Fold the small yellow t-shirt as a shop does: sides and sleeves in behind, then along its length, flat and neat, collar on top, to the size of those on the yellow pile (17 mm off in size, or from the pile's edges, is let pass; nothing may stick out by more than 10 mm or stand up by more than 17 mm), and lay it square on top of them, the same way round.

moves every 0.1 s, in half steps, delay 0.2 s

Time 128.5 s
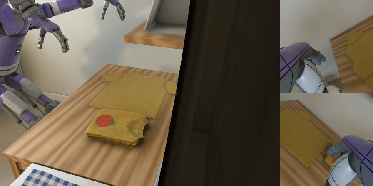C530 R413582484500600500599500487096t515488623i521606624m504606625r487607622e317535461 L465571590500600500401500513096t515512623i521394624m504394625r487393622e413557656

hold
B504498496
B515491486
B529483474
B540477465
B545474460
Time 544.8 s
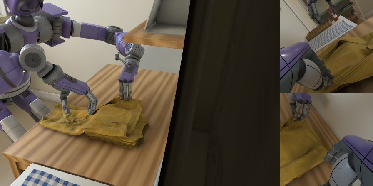C530 R454610410500600500597500524057t515511625i521582625m504583625r488583622e364585378 L488628462495597477520523595000t513458624i521450626m503450627r487453622e470588561

L493486473523510493500e513462443
L493490473523512493500
L494496475523512493500
L493500473520512491500
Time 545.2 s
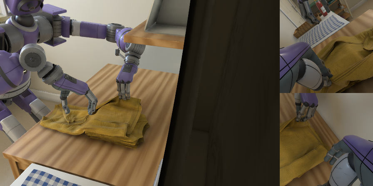C530 R454611410500600500597500524057t515511625i521582625m504583625r488583622e364585378 L487625457498600494529507595000t513457624i521450626m503450627r487453622e472581549

L493504471520514491500
L491504471520514491500
L491504473520512491500
L493506477520510489500
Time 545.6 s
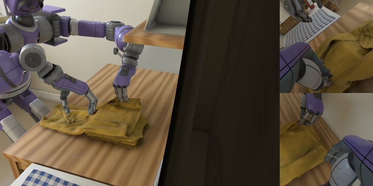C530 R454610410500600500597500524057t515511625i521582625m504583625r488583622e364585378 L486625452504599510538490592000t512457624i521450626m503450627r487453622e472577536

L493508479518510490500
L494510481516508491500
L494514481516508491500
L495516485516506491500
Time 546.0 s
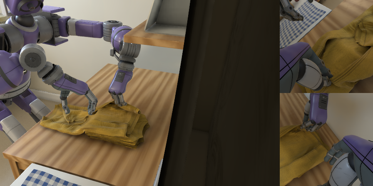C530 R454610410500600500597500524057t515511625i521582625m504583625r488583622e364585378 L484626447512597523544474586000t512457624i521450626m502450627r487453622e470574524

L495516485516506491500
L496516487514504491500
L495512491511504494500
L498506494505502496500
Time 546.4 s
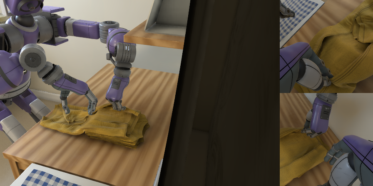C530 R454610410500600500597500524057t515511625i521582625m504583625r488583622e364585378 L484630444519592534546461580000t512456624i521450626m502449627r487453622e467574515

L499504498501502497500
hold
L500500500
hold
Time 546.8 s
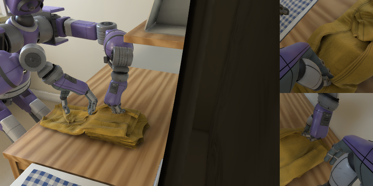C530 R454610410500600500597500524057t515511625i521582625m504583625r488583622e364585378 L483631443522590537546457577000t512456624i521450626m502449627r487453622e466574513

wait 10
L499500498500498500500
L499500496
L500502494500496500500
L501502491500492500500e496496489
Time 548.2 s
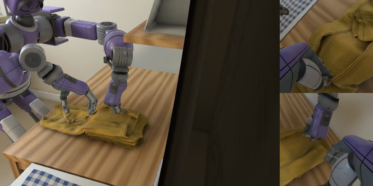C530 R454610410500600500597500524057t515511625i521582625m504583625r488583622e364585378 L483631443522590537545457578000t512456624i521451625m502449627r487453622e466574512

L500502487500490500500e494494487
L500502485500490500500
L498504486500490500500
L500504487500490500500
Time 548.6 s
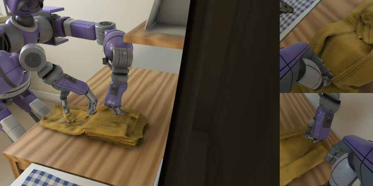C530 R454610410500600500597500524057t515511625i521582625m504583625r488583622e364585378 L483631440519590539540457581000t512456624i521451625m502449627r487453622e465573510

L500504485500490500500
L500504485500490500500
L500502487500490500500
L499500490500492500500
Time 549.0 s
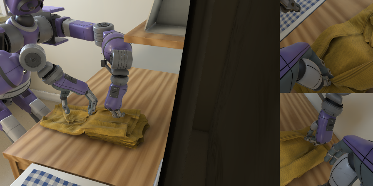C530 R454611410500600500597500524057t515511625i521582625m504583625r488583622e364585378 L483632438516590540534457583000t512456624i521451625m502449627r487453622e463574506

L500500494499494498500
L501502496
L499500498500498500500
hold
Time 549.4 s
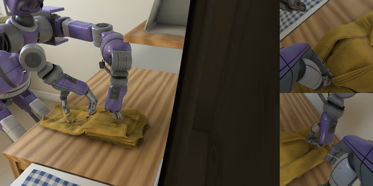C530 R454610410500600500597500524057t515511625i521582625m504583625r488583622e364585378 L483632436515590541530456585000t512456624i521451625m502449627r487453622e463574505

L500500500
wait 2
L499502498
L499502498498500501500
L499504496498502501500
L501506496498502501500
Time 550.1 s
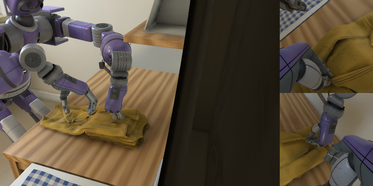C530 R454610410500600500597500524057t515511625i521582625m504583625r488583622e364585378 L483633436514590541530457585000t512456624i521451625m502449627r487453622e462574505

L500508494498502501500
L498508494496502501500
L499506496
hold
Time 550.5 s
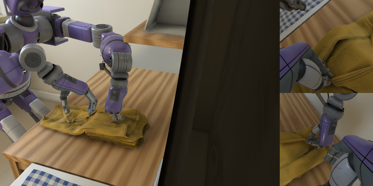C530 R454611410500600500597500524057t515511625i521582625m504583625r488583622e364585378 L483634435514591539531458585000t512456624i521451625m502449627r487453622e462575504

L499502498
hold
hold
hold
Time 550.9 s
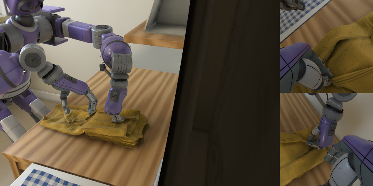C530 R454610410500600500597500524057t515511625i521582625m504583625r488583622e364585378 L483635434514591538531459586000t512456624i521451625m502449627r487453622e462576504

Lt508466481i497522489
Lt506478489i498512494m502507494r500494500
Lt504501498i500493500m501493497r500490500
Lt503516501i500489500m501490497r500478502
Lt504519501i501482501m502488498r500485500
Lt503518502i500485499m501488500r500490499
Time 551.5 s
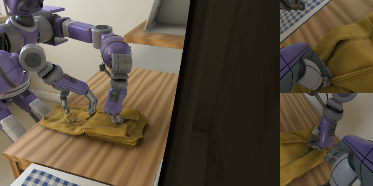C530 R454610410500600500597500524057t515511625i521582625m504583625r488583622e364585378 L483635434514591538531459586000t513459623i521445625m503443625r487443622e462576504

Lt501507501i500492500m501493501
Lt500501500i500499499
Li500501500
L499500498i500501500
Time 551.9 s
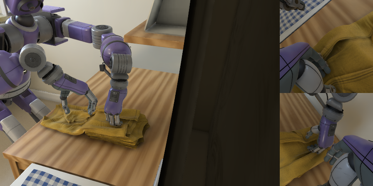C530 R454610410500600500597500524057t515511625i521582625m504583625r488583622e364585378 L483635434514591538531459586026t515474624i521433625m505433625r487433621e462576504

L499498496t500499500
hold
L499498496
L499494496
L499486496498500501500
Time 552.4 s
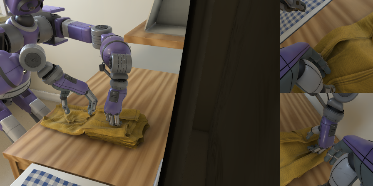C530 R454610410500600500597500524057t515511625i521582625m504583625r488583622e364585378 L482634433514591538531459586025t515473624i521433625m505433625r487433621e462576503

L498478494496500501500
L498474494496500501500
L499472496497500503500
L499472498497500503500
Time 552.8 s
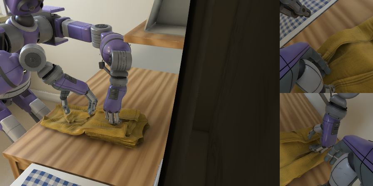C530 R454610410500600500597500524057t515511625i521582625m504583625r488583622e364585378 L482630432514592536532461586025t515473624i521433625m505433625r487433621e462574503

L499472504494498502500
L499472511492494502500e517482532
L500472519492488502500
L498472526492482502500
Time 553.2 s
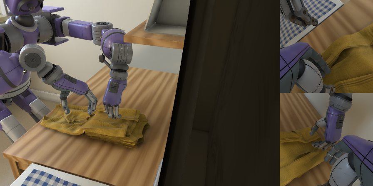C530 R454611410500600500597500524057t515511625i521582625m504583625r488583622e364585378 L482624433511594533531465589025t515473624i521433625m505433625r487433621e464571507

L497474530490478503500
L498474532490478503500
L496478533490478503500
L494482533492478502500
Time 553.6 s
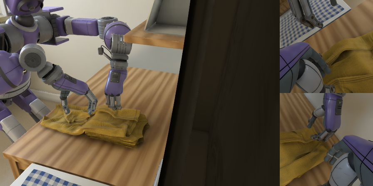C530 R454610410500600500597500524057t515511625i521582625m504583625r488583622e364585378 L481618439505596528517472594025t515473624i521433625m505433625r487433621e469568519

L496484533494478500500
L495486531494476500500e508482552
L494488533494474502500
L493488536494472502500
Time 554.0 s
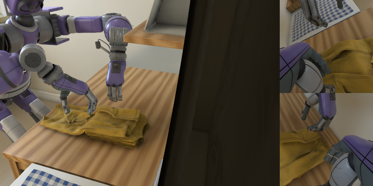C530 R454611410500600500597500524057t515511625i521582625m504583625r488583622e364585378 L480615446501597522501478597025t515473624i521433625m505433625r487433621e471565532

L493488538494470500500
L493490538494468500500
L492490540496466499500
L491490538496466499500
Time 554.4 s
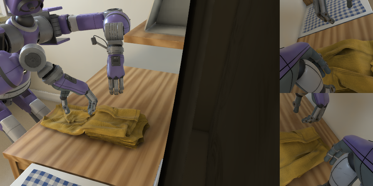C530 R454610410500600500597500524057t515511625i521582625m504583625r488583622e364585378 L478612454496598517479482596025t515473624i521433625m505433625r487433621e472562543

L491490538496468499500
L491490538495468497500e493482538
L492492534497470497500e492478534
L491494532497470499500e493486532
